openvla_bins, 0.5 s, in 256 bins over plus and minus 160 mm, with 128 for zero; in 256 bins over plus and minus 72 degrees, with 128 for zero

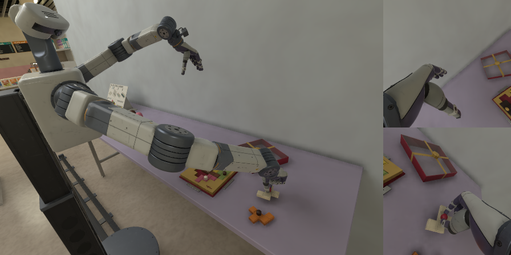R 314 243 741, 11 90 42, 68 -38 63, 5, tips 15 32 124, 16 59 125, 6 44 65, -9 41 58, -21 41 52. L 4 -288 921, 11 90 43, -77 35 -53, 96, tips 15 12 123, 21 -106 124, 4 -106 125, -13 -107 122, -28 -104 102. Base. Camera 622, -11 -90 -43

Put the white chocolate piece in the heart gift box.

94 106 139 131 151 139 0 128 128 128 128 128 128 128 128 127 127 129 127 128 128 128 128 128 128 128 128 128 255 128 128 128 128 128 128 128 128 128 128 128 128 128 128 128 128 128 128
